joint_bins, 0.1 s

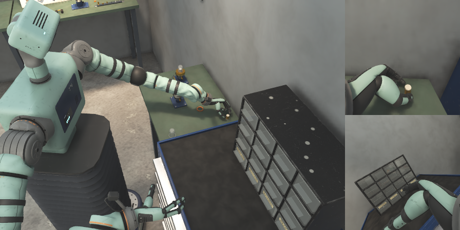R joints 0 65 5 118 -99 24 -123, 476 -298 303, 36 91 -20, 93 -37 3, 81, tips 13 -10 103, 18 89 104, 3 90 105. L joints 41 31 -26 49 31 -28 91, 690 315 24, 51 -50 -70, -70 -72 0, 14, tips 13 -21 104, 13 -59 105, 5 -36 62. Torso joints 304. Base. Camera 564 -721 1069, -10 69 -71, 99 10 -4

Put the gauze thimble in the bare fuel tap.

128 128 128 128 128 128 128 255 128 128 128 128 128 128 128 128 128 129 128 128 126 128 129 127 51 128 128 128 128 128 128 128 128 128 128 128 128 128
